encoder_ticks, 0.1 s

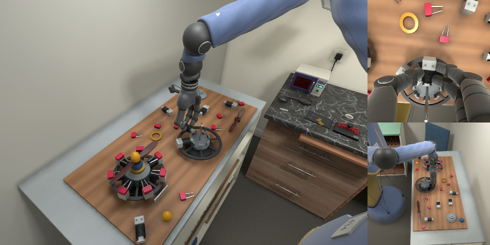R joints 122 33 -125 116 -64 16 -116, 695 -174 107, 1 1 -100, 24 -97 0, 18, tips 0 -21 175, 15 22 177, -15 18 177. Torso joints 637. Base. Camera 249 267 672, 54 -51 -66, -66 -75 4
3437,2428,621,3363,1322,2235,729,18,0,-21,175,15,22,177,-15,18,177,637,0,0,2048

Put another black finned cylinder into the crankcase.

3435,2427,620,3362,1321,2235,731,4,0,5,164,15,0,169,-15,-2,169,637,0,0,2048
